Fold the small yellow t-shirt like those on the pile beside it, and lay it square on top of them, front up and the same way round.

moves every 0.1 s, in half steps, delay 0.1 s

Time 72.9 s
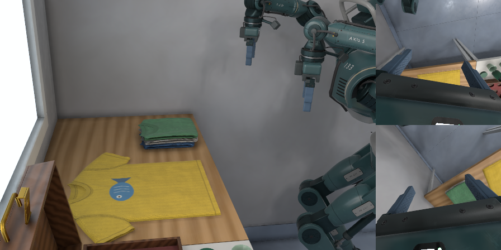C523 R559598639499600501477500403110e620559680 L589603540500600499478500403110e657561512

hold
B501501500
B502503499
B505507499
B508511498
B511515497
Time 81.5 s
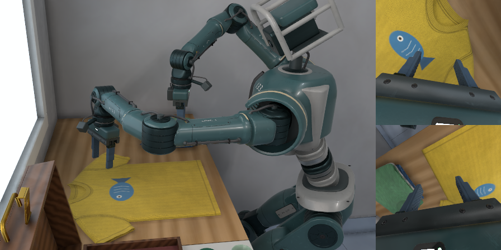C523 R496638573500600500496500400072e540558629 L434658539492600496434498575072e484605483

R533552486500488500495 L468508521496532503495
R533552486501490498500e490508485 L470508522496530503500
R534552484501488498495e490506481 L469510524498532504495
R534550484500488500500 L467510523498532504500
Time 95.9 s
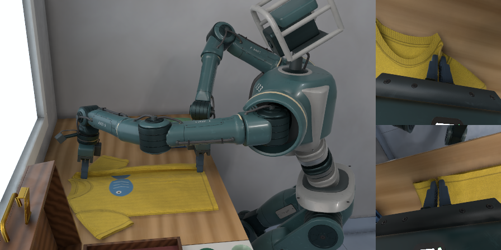C523 R512675564500600500517500401006e529572619 L417676545486599497483500599005e481613499

hold
hold
hold
hold
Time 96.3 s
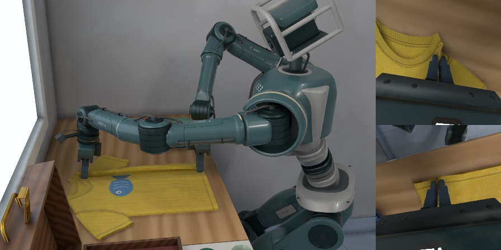C523 R512675564500600500517500401006e529572619 L417676545486599497483500599005e481613499

hold
hold
hold
hold
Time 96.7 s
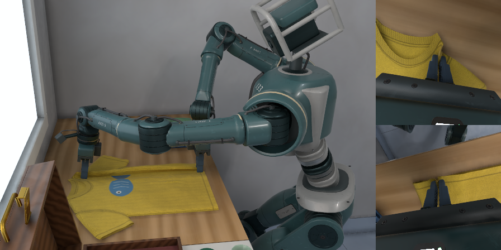C523 R512675564500600500517500401006e529572619 L417676545486599497483500599005e481613499

hold
hold
hold
R502490496496500500500 L498490495497500501500
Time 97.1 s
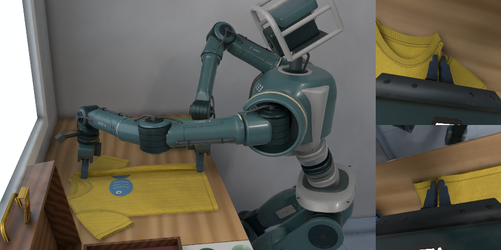C523 R512675564500600500517500401006e529572619 L417676545486599497483500599005e481613499

R502478492494500499500 L498478492493500501500
R503470490494500499495 L499470490493500501500
R503468490491500500500 L500468491493500501500
R502464483489500499500 L502464480490500501500
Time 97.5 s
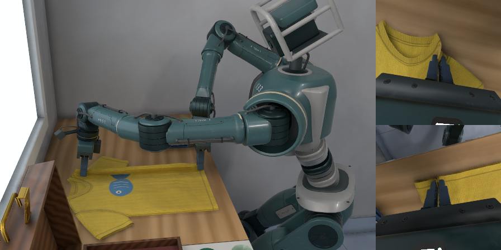C523 R512672563501600497516497401005e530571621 L417673544486599494484504599005e481611499

R505460475486500497500 L503460474486500501500
R506460469486500497500 L501458469484500500500
R507460470483500498500 L504458468483502502500
R506458469483500498500e507492515 L504458468483502502500
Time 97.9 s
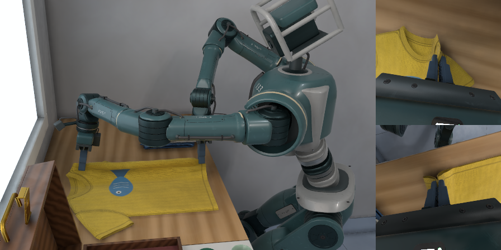C523 R513662557502599487516486402003e531569627 L418663539485598484484514598005e481605497

R506458469484500496500 L504460468483500502500
R506458469486500497500 L503460470484500500500
R506460469484500496500 L504458468484500500500
R508462465483500498500 L503462465484500500500
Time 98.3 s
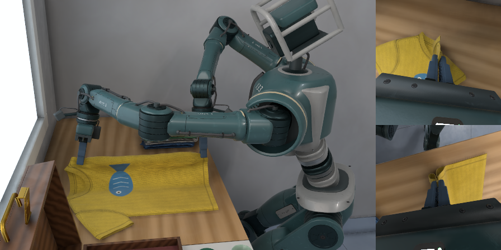C523 R514655552504597477516477404003e532568629 L419656533484595474484524596005e481602496

R508464461483500498500 L504464459483502502500
R508466456483500498500 L506468455483502502500e509474480
R508468456484500496500 L507466458483502502500
R507468458483500498500 L506466460483502502500
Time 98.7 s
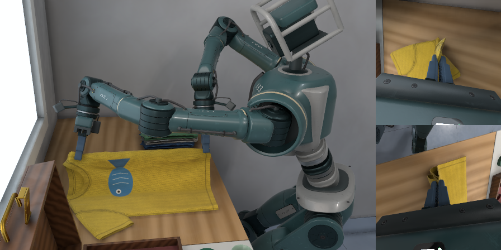C523 R516647544505594466515465408003e532569630 L420648525483591463485535593005e482598493

R507466458483500498500 L505468457484500500500
R508466456483500498500 L506468455483500502500
R510468457484500496500e495502493 L505468457483502502500
R509468459484500496500e495502493 L505466457483502502500
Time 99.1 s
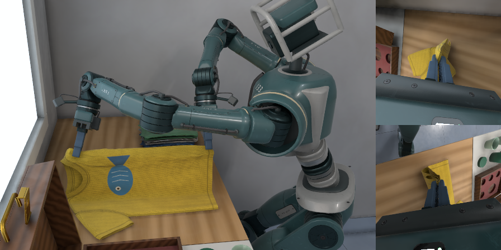C523 R517640535507589455515454412003e531571630 L421641516483586453485545588005e484594490

R508468461483500498500e497504494 L506468460484502500500
R505480475 L503480474488500500500
L500492491
L500498500
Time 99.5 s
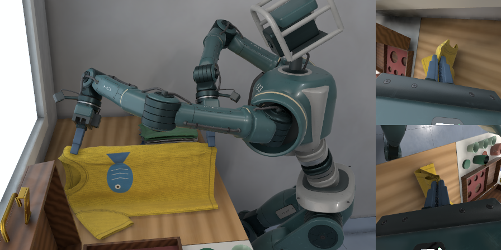C523 R519634528508584446514446417003e531571628 L423635508481581444486554583005e485591487

R500500500
hold
hold
hold
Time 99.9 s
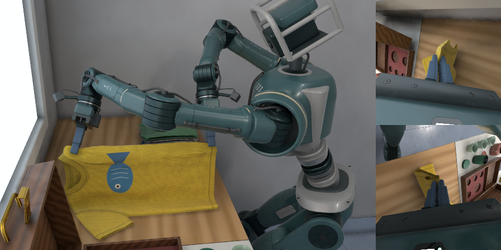C523 R519634527508584446514446417003e531571628 L423635508482581444486555583005e485591487

hold
hold
hold
hold
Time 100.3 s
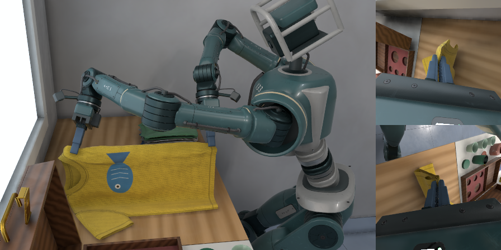C523 R519634527508584446514446417003e531571628 L423635508482581444486555583005e485591487

hold
hold
hold
hold
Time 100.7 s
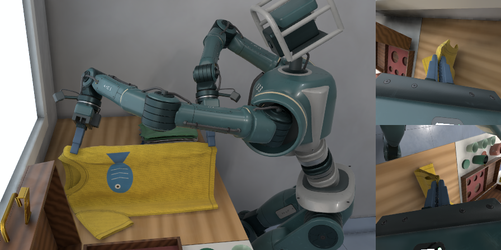C523 R519634527508584446514446417003e531571628 L423635508482581444486555583005e485591487

R500510504496500498500 L500510504498500499500
R500520509 L497520510
R498524512495500497500 L498524512496502500500
R498522512494500499500 L498524512496502500500
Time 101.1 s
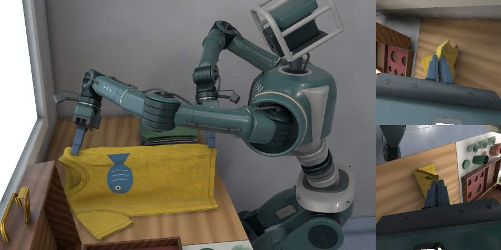C523 R519636528509583445514444418003e530572629 L422637509482580443486555582005e485592488

R498524520494500499500 L496524520496500500500
R496526528 L495526529495500502500
R493526533496500498500 L495528534495502502500
R493526533494500499500 L495528534495502502500
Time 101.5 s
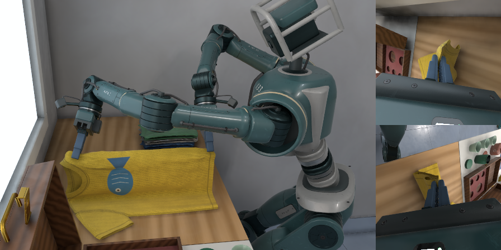C523 R518641532510581442513441420003e529577634 L422642513482578440487558580005e483594493

R495530538 L493530537
R494532545 L492532544497502501500
R494534545498500499500 L493534546499502502500
R492534544 L493534546499502502500
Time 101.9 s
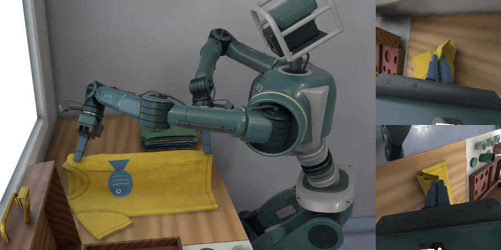C523 R517647540510579440513439422003e530582643 L420648521481576438487561579005e481598501

R492534544e508524536 L494534545
R493532542e510518533 L495532543499502502500
R496522528498500499500e507510520 L496522528
Re502506508
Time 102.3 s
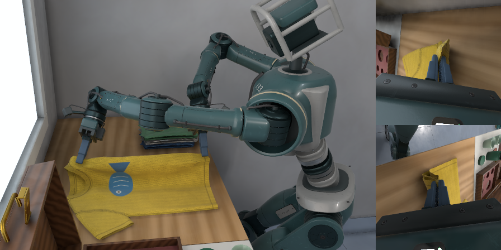C523 R515654549510579439513439422003e531587650 L419655531479575438487561578005e480602511

hold
hold
hold
hold
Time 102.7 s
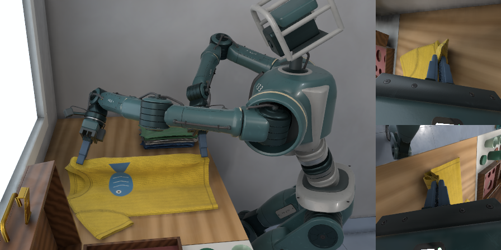C523 R515655551510579439513438422003e532588651 L419656532479575438487561578005e480603512

R497512514 L498512512501500503500
R494526528 L495526525500502504500
R493532537497500501500 L495536534500504504500
R493532537 L495534534502504505500
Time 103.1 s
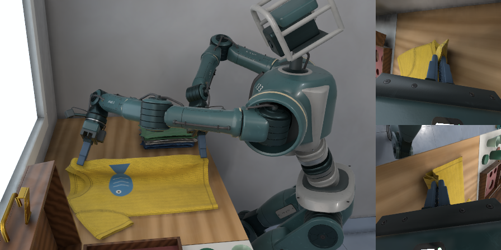C523 R514658553510579439512438422003e532590654 L418659534477575438487561578005e480604514

R494528536497500501500 L496530532503504506500
R493526533 L496526532501504507500
R494524531498500499500 L494524531501504507500
R495524529498500499500 L495524529502504505500
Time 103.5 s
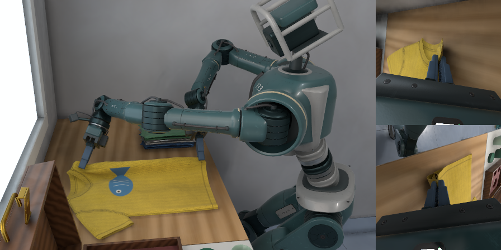C523 R513664561510577438513437424003e535595660 L417665541472574439487560579005e481608520

R495520527 L495522527502504505500
R496518523 L495518525500504504500
R496518523 L496516523500504504500
R497516521 L498518520
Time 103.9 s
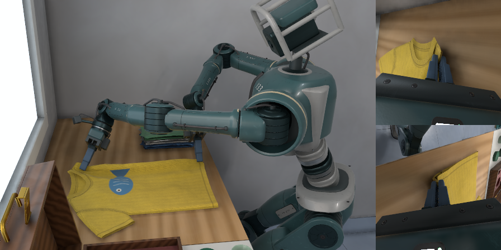C523 R512669567510577437513436424003e537600664 L416670547468573440486559580005e482612525

R498510512 L498512512501502503500
hold
R500500500
hold
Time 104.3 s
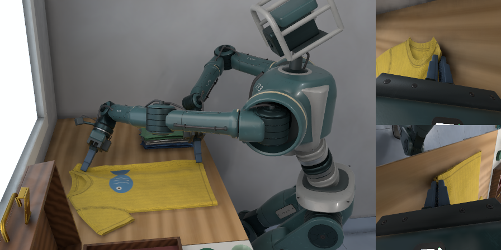C523 R512671570510577437513436424003e539602666 L416672549466573441487559580005e483613528

hold
hold
hold
R500498500498500499516 L501496503498500499514
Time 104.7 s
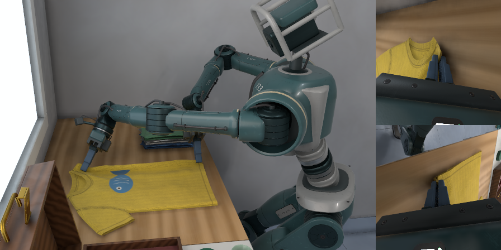C523 R512671570510577437513436424003e539602666 L416672549466573441487559580005e483613528

R499494502 L500494504
L500494504
R499498502500500500506 L501498503500500500504
R500498504 L502496505502500501500
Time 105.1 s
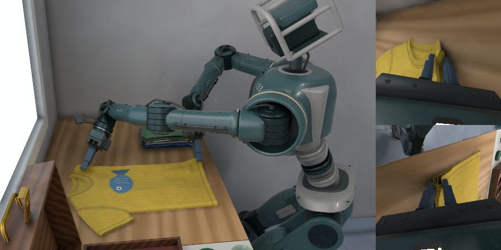C523 R512670570511577437513436424019e539602667 L416671550466573440487559579019e483613529

R499494511 L500494512501502503500
R497492514502500501500 L500492513501502503500
R496492516 L500492516504502502500
R497488519506500501500 L503486520507502504500
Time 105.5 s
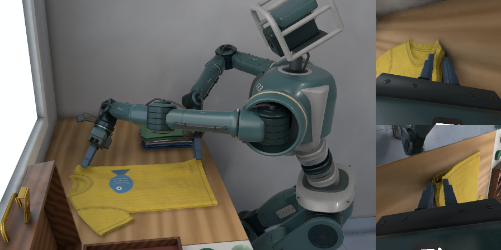C523 R511669572510577437513436424021e540601668 L416670552464572441487559580021e483613530

R496482523511500501503e505466498 L507482524509502505504
R497480526512500502500 L511478526511502506500e496476491
R496478523512498502503 L512478525511502504503
R492470514517500502500 L515468519515500501500
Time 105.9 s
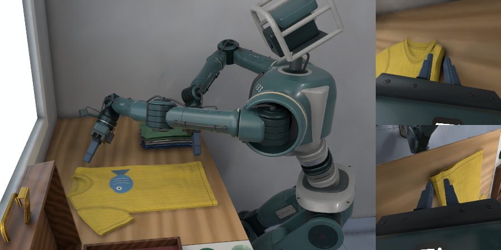C523 R511666576510581442513441420024e542596669 L417667557461575446486553583025e483610529

R487462507521500503503 L519462511519496494503
R486458501525500505500 L522456505520494493500
R487460500523500504500 L522458505520494493500
R492474498514500503500 L514474503
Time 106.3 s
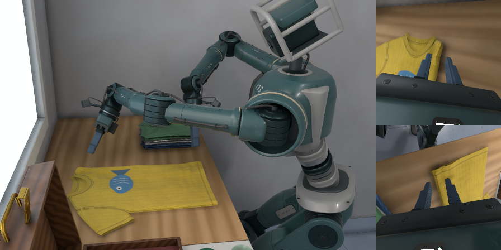C523 R508659578508588454515453413030e541586664 L420659560463581455485543589030e481604523

hold
L500500500501500498500
L500500500
hold
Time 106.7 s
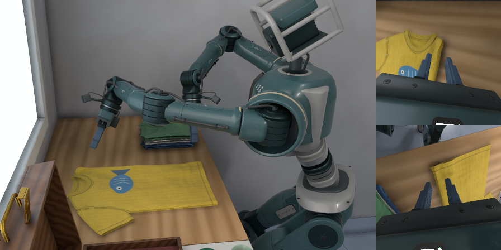C523 R507655578506591460515459410030e541582661 L422656560466585459485538591030e481602520

R497500501501502498500 L502502496500498500503
R492500502505512496500 L515500485504488500500
R487498502510524494503e497474480 L527500471509476500500
R485498503513530493500e497466476 L534498464512470502500
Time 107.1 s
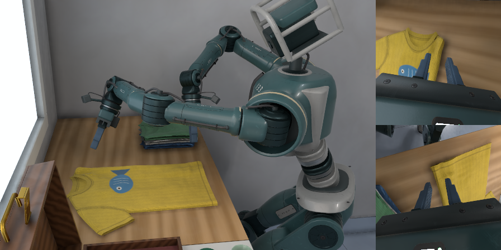C523 R506655578506592460512460409030e540581661 L424656559467585459482537591033e481602519

R484498505513532493500e497470476 L534498464512468502500
R484498505511532492500e497474476 L535498462512468500500
R484498505511532492504 L536498463512468500504
R485498503513532493500 L535498465513468500500
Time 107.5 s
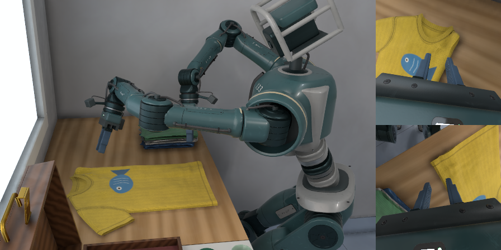C523 R503655579503594467489468406033e540575656 L431656552475588460461528588033e480602509

R484498505513532493500 L535498465513468500500
R485498503513530493500 L534498464512468500500
R484498505511530492503 L535498462511470501503e507500449
R484498505511532492500 L536498463511468501500e509498450
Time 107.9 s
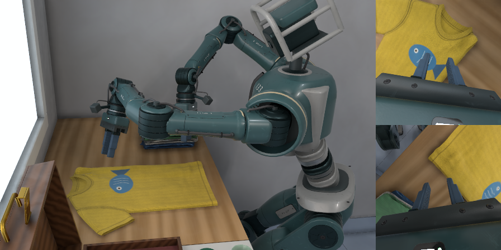C523 R500654580501597475466477409037e539571650 L438655544483592464441520579037e481603498

R484498505513532493500 L535498465513468500500e512498449
R485498503513532493500e494484465 L534500464513468500500
R483498502511532492503e492484464 L535498462513468500504
R474498497510530494500 L535496465512470500500
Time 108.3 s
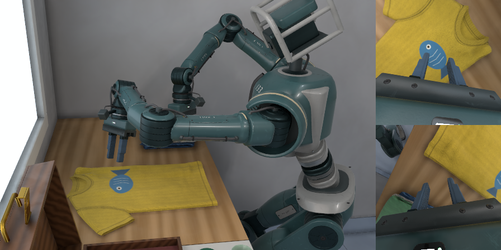C523 R497654581502599483444487418040e538568643 L446655537489594469425513564040e483603487

R466502495506528497500 L535500465512470500500
R459500491505528498500 L534500464512468500500
R459500491505528498504 L535500462513468500503
R460500490507528499500 L536498463513468500500
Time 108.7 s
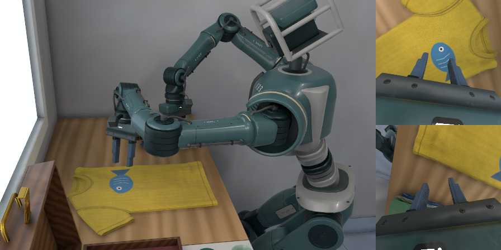C523 R490653580502599488428493431043e535567636 L453654529495597475412507547044e487603476

R462500491506528501500 L535498465511468501500
R459500491504528500500 L535498465511470501500
R459500491504528500503 L534498464513470500504
R459500491505528498500 L535498462513468500500
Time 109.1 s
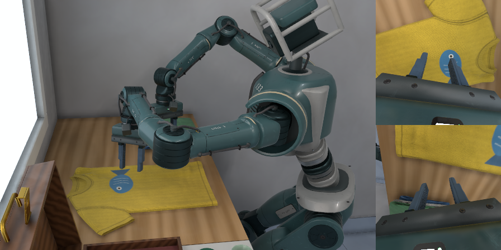C523 R482653578500600492415496447047e532569629 L461654522498599483403503526047e494605465

R460500490505528498500e480528473 L535500462512468500500
R461500492507528499500e479536480 L535500465512470500500
R461502492507530499504e480538478 L535498465512470500503
R460500490504528500500e482536474 L535498465512470502500
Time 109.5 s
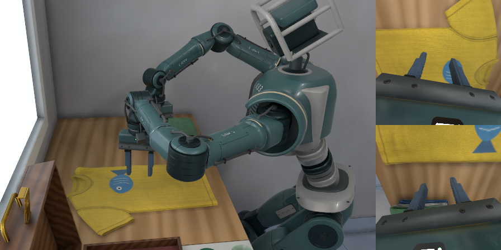C523 R472653576500600497405499468054e527576622 L469654513500600493400500501054e505606451

R462500491504526500500e482538474 L532498467512470502500
R475500495504518500500e489526483 L520500479507480499500
hold
L501500498
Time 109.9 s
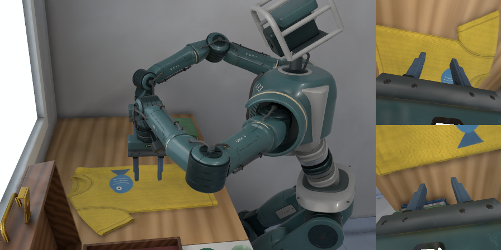C523 R466653575501600500401501483054e525582618 L474654508500600500401500484054e513607445

hold
hold
L499500502
R501500503 L498500504 B500500501
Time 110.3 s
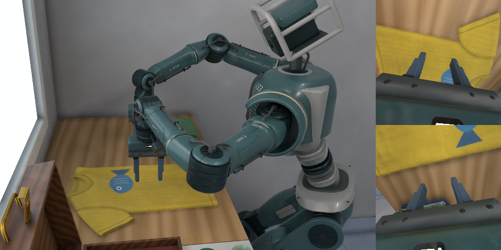C523 R466654575500600500401500484054e525582618 L475654508500600500401500483054e513607445

R500500504 L497500505500502500500 B500500502
R501500507500502500500 L497500505 B500500504
R501500507 L497500505500502500500 B500500505
R500500509500502500500 L496500507500502500500 B500500505
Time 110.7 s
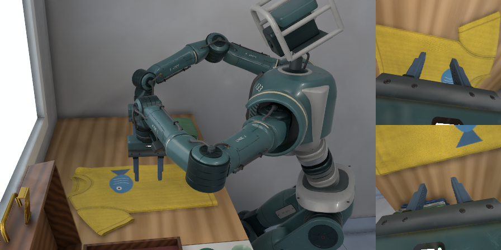C523 R466654575500600500401500483054e524581618 L474654508500600500401500484054e513607445

R501500510500502500500 L496500511 B500500506
R502500513500504500500 L495500513500504500500 B500499507
R502500513 L493500512 B500499508
R501500514500504500500 L493500512500504500500 B500499509
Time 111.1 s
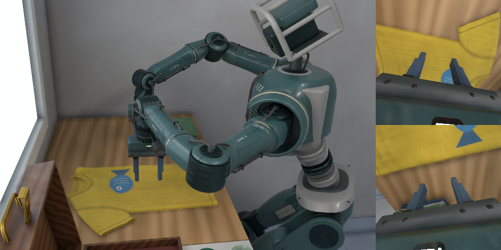C523 R466654575500600500401500484054e524581619 L474654508500600500401500484054e513607446

R502500517 L494500515500504500500 B500500510
R501500519500504500500 L493500517500504500500 B500500511
R503500520500504500500 L492500519500504500500 B500500511
R503500520500506500500 L491500520500506500500 B500499512
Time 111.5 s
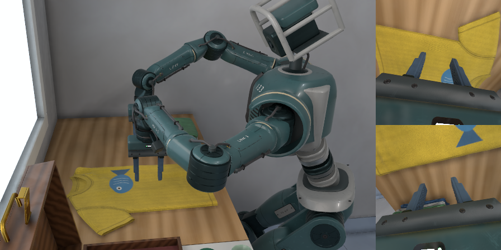C523 R466654575500600500401500483054e522580620 L474654508500600499401500484054e513606446

R504500523500506500500 L491500520500506500500 B500499513
R504500523500506500500 L490500522502506501500 B500499515
R503500524500506500500 L489500524502506501500 B500500515
R504500525500506500500 L488500526500506500500 B500500516
